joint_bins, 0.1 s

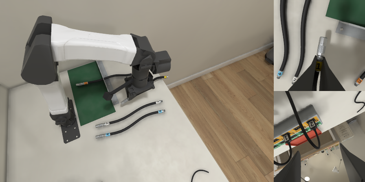R joints -8 -54 151 30 82 12, 286 -297 109, 80 4 -60, 14 96 25, 75. L joints 8 16 96 71 90 12, 345 251 80, -5 1 -100, -6 100 1, 12. Camera 277 -8 603, 18 46 -87, 91 -40 -2

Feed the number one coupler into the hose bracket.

128 128 128 128 128 128 255 122 141 121 135 127 120 6
